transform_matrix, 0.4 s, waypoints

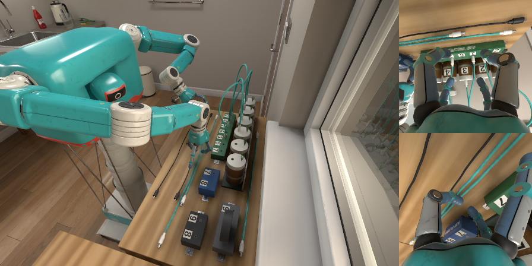R 437 21 51, 0 0 -100, 100 -8 0, 15, tips 0 -14 111, 96 0 108, 0 14 111, -96 0 109. L 382 215 123, 63 1 -77, -47 79 -38, 72, tips 0 42 123, 42 0 123, 0 -43 123, -43 0 123. Base. Camera 628 -539 672, -24 72 -66, 96 29 -4
right matrix: 0.079 0.997 -0.004 0.437 0.997 -0.079 0.000 0.021 0.000 -0.004 -1.000 0.051; gripper: 0.015; thumb: 0.000 -0.014 0.111; index: 0.096 0.000 0.108; middle: 0.000 0.014 0.111; ring: -0.096 0.000 0.109
left matrix: -0.611 -0.475 0.633 0.382 -0.610 0.793 0.005 0.215 -0.504 -0.383 -0.774 0.123; gripper: 0.072; thumb: 0.000 0.042 0.123; index: 0.042 0.000 0.123; middle: 0.000 -0.043 0.123; ring: -0.043 0.000 0.123
base: 0.000 0.000 0.000

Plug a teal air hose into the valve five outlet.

right matrix: 0.082 0.997 -0.011 0.438 0.997 -0.082 0.008 0.025 0.007 -0.011 -1.000 0.050; gripper: 0.014; ring: -0.096 0.000 0.108
left matrix: -0.611 -0.475 0.634 0.385 -0.610 0.792 0.006 0.218 -0.505 -0.383 -0.774 0.122; thumb: 0.000 0.043 0.123; index: 0.043 0.000 0.123; middle: 0.000 -0.043 0.124
